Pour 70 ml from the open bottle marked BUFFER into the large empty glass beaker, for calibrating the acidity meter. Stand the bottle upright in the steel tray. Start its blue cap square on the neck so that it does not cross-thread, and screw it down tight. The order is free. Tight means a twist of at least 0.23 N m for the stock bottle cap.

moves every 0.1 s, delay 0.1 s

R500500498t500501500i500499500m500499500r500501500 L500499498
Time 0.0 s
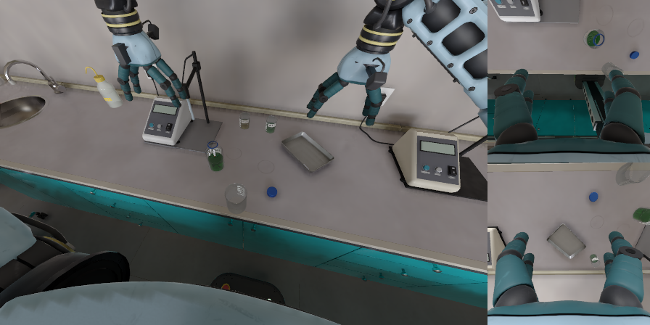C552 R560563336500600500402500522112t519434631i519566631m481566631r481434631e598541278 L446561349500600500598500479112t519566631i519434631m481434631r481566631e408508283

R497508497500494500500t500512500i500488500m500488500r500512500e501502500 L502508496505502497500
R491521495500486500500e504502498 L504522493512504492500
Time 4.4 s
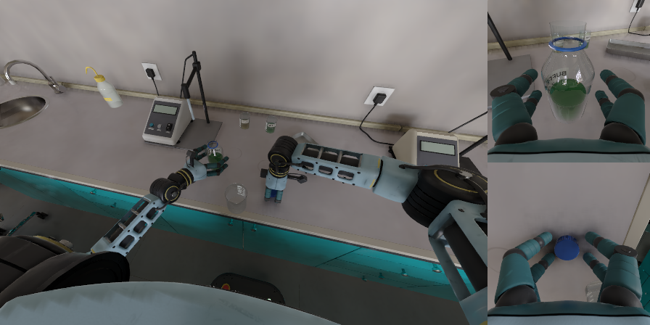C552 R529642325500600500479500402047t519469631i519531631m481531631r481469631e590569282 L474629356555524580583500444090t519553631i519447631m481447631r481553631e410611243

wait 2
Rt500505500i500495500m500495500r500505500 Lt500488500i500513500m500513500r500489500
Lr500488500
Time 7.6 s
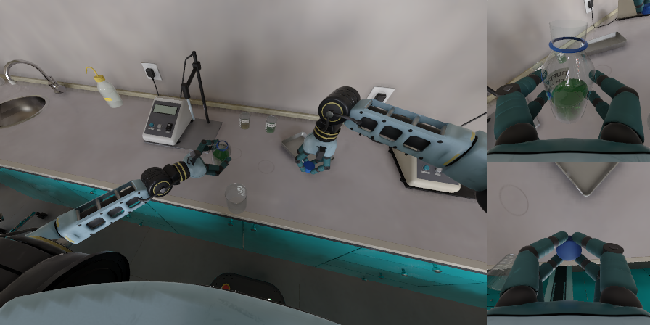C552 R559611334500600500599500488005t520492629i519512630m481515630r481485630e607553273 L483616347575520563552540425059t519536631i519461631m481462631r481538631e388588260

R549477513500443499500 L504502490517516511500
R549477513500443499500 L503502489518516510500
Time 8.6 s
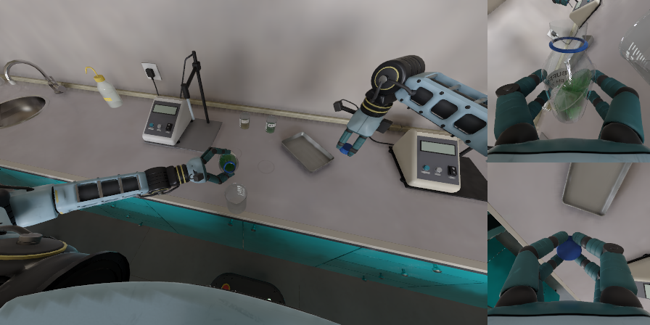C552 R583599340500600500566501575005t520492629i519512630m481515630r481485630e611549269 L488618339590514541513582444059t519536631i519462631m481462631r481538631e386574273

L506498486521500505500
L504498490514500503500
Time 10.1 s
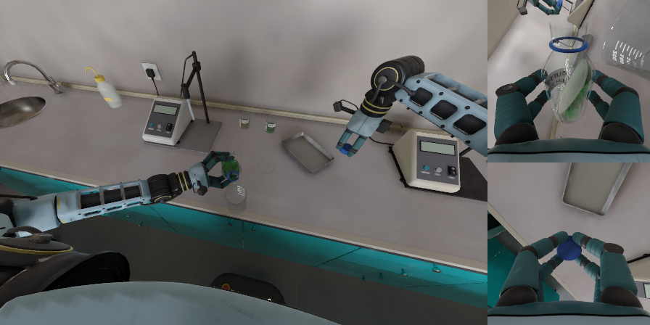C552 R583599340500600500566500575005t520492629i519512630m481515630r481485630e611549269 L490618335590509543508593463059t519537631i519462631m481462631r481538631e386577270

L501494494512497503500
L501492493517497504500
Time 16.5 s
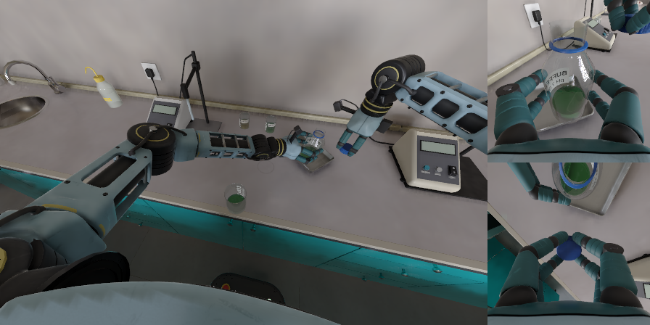C552 R582599341500600500565500576005t520492629i519512630m481515630r481485630e609548269 L569619359592527528528503404059t519536631i519462631m481462631r481538631e456570312

R483499532501486500500 L511523502
R478499541501483500500 L503522500499499500500
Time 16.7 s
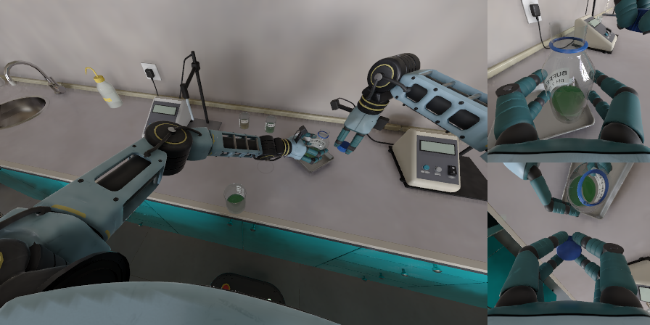C552 R580599345499600499560501580005t520492629i519512630m481515630r481485630e605548273 L572622360592527528528501404059t519536631i519462631m481462631r481538631e462571310

R478499541501483499500 L500518499
R480500536501485499500 L499513498
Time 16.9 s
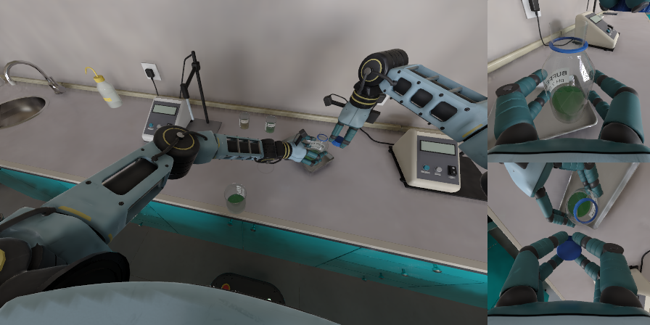C552 R578599352499600499552501585005t520492629i519512630m481515630r481485630e598548278 L572625360592527528529500404059t519536631i519462631m481462631r481538631e465572309

R485503527501489499500
R489507519501492500500 L499503497
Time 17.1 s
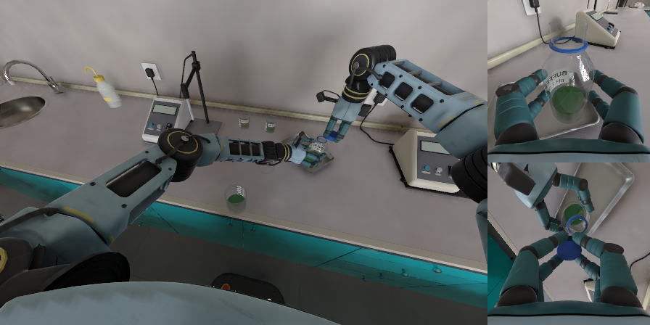C552 R575600357500600499546501589005t520492629i519512630m481515630r481485630e591548282 L572628360592528528529500404059t519536631i519462631m481462631r481538631e466574308

R492510511
R495511505
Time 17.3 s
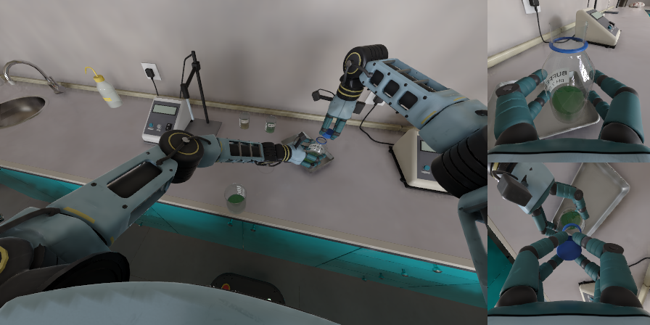C552 R574601360499600499543501590005t520492629i519512630m481515630r481485630e587549284 L572628360592528528529500404059t519536631i519462631m481462631r481538631e466574308

R497508502
hold
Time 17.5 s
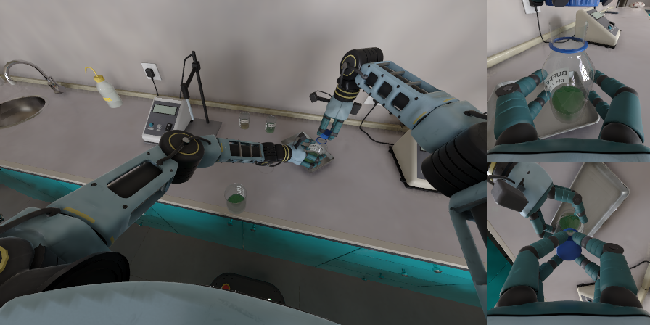C552 R573603360500600499543501590005t520492629i519512630m481515630r481485630e586550285 L572628360592528528529500404059t519536631i519462631m481462631r481538631e466574308

hold
R500500498501500499500
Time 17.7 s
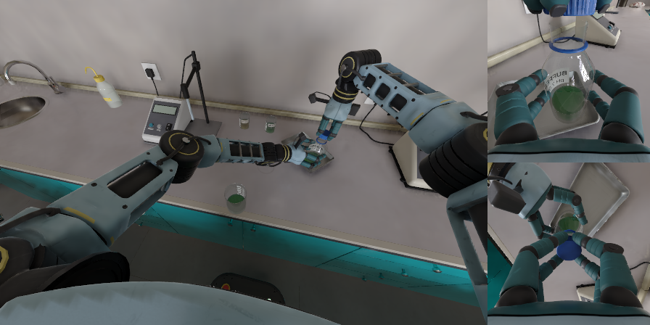C552 R573603361500600500543500590005t520492629i519512630m481515630r481485630e586550285 L572628360592528528529500404059t519536631i519462631m481462631r481538631e466574308

hold
hold
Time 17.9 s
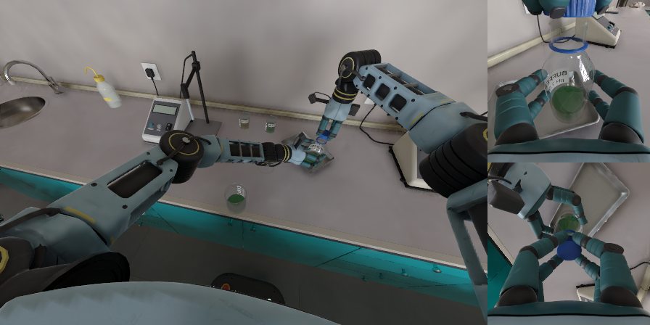C552 R573603361500600500543500590005t520492629i519512630m481515630r481485630e586550284 L572628360592528528529500404059t519536631i519462631m481462631r481538631e466574308

R499499498
R499499498500500500500
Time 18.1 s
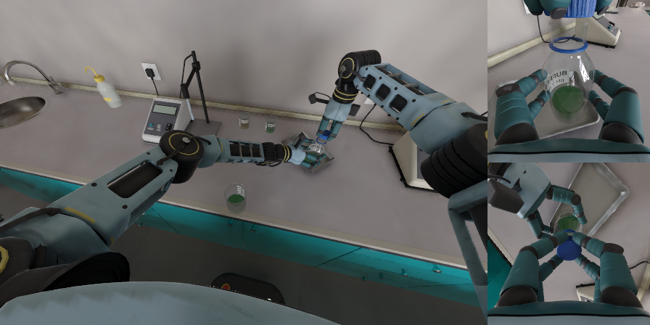C552 R574603361500600500543500590005t520492629i519512630m481515630r481485630e586550284 L572628360592528528529500404059t519536631i519462631m481462631r481538631e466574308

hold
R498499498
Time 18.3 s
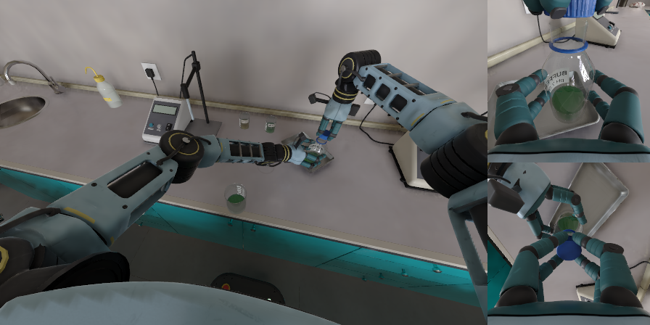C552 R574603361500600500543500590005t520492629i519512630m481515630r481485630e586550284 L572628360592528528529500404059t519536631i519462631m481462631r481538631e466574308

R498500498500500499500
R498501498
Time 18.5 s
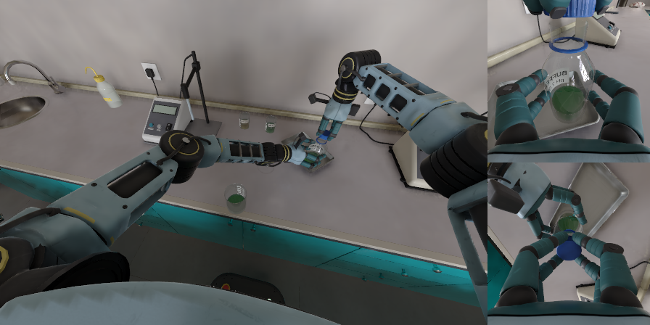C552 R573603361500600500543500590005t520492629i519512630m481515630r481485630e586550285 L572628360592528528529500404059t519536631i519462631m481462631r481538631e466574308

R498502498
R498503498500500499500
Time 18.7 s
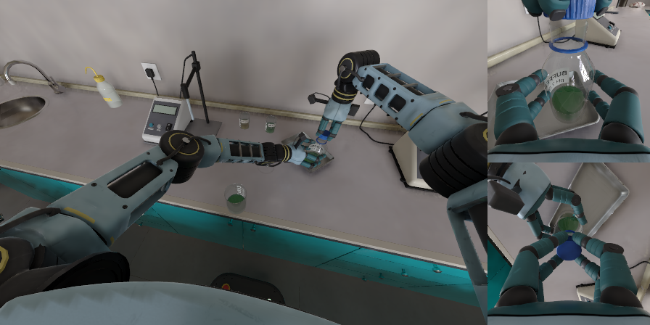C552 R573604361501600500543500590005t520492629i519512630m481515630r481485630e586550285 L572628360592528528529500404059t519536631i519462631m481462631r481538631e466574308

R499504498
R499505498
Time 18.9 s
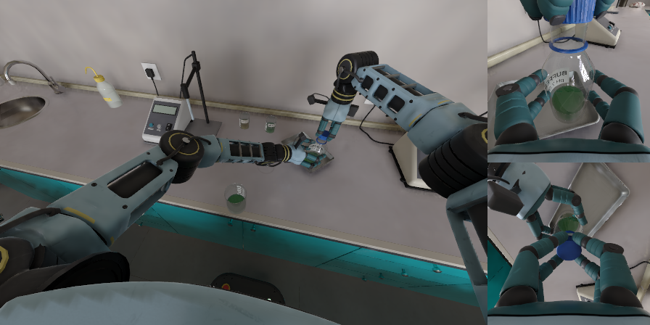C552 R573604361501600500543499590005t520492629i519512630m481515630r481485630e586550285 L572628360592528528529500404059t519536631i519462631m481462631r481538631e466574308

R499505498
R499505498
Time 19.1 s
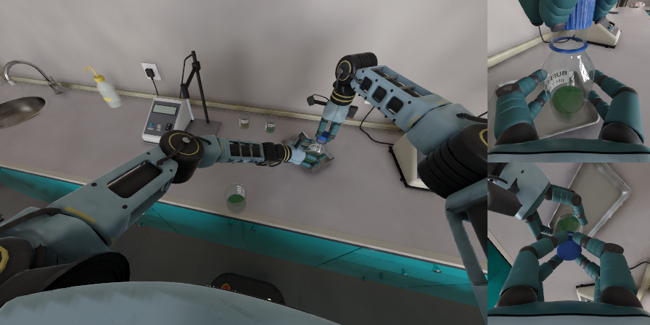C552 R573605361502600500543499590005t520492629i519512630m481515630r481485630e586551285 L572628360592528528529500404059t519536631i519462631m481462631r481538631e466574308

R499505498
R499505498
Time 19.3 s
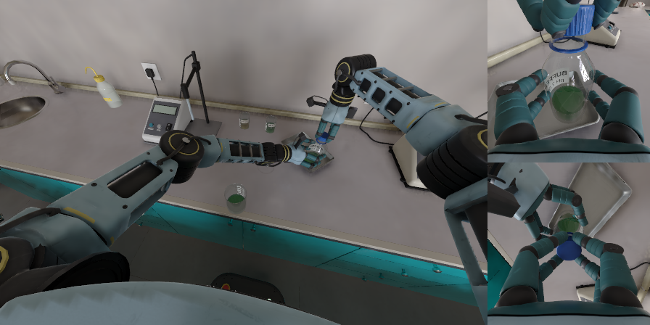C552 R573606361502600500543499590005t520492629i519512630m481515630r481485630e586551285 L572628360592528528529500404059t519536631i519462631m481462631r481538631e466574308

hold
hold
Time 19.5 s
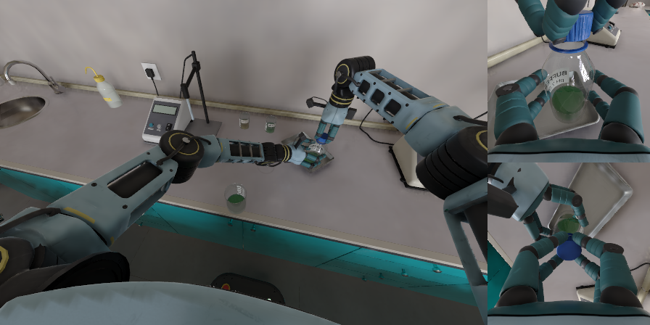C552 R573607361502600500543499590005t520492629i519512630m481515630r481485630e586552285 L572628360592528528529500404059t519536631i519462631m481462631r481538631e466574308

hold
R499500498500522500500
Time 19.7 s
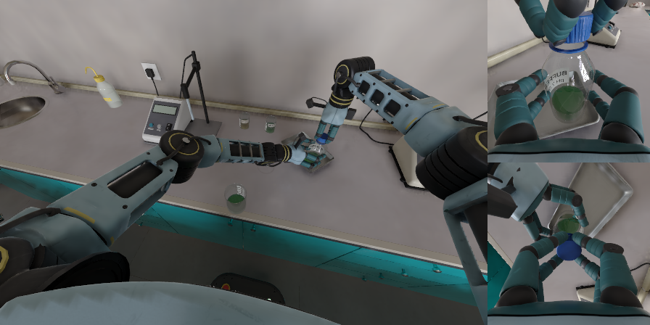C552 R573607361502600500543499590005t520492629i519512630m481515630r481485630e586552285 L572628360592528528529501404059t519536631i519462631m481462631r481538631e466574308

R499500498500545500500
R499500498500564500500
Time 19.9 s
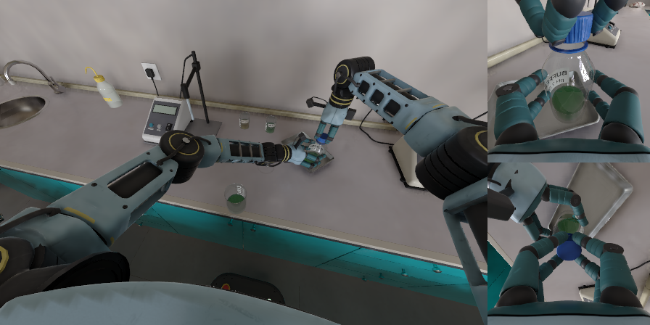C552 R573607361502600500557499582005t520492629i519512629m481515630r481485630e585552285 L572628360592528528529501404059t519536631i519462631m481462631r481538631e466574308

R499500498500572500500
R499500498500574500500
